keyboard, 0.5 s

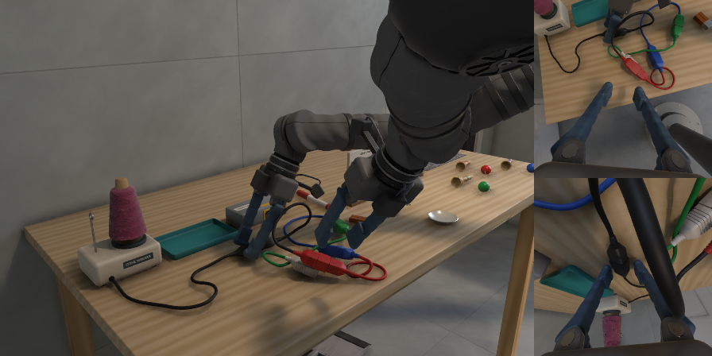R -48 428 835, -43 89 -19, 41 0 -91, 43. L 110 326 661, -35 82 45, 92 22 31, 42. Camera 1218, -1 32 95, 100 2 0

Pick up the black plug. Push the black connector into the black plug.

R> a6 r87 w1 L> s1 k5 q3 j3
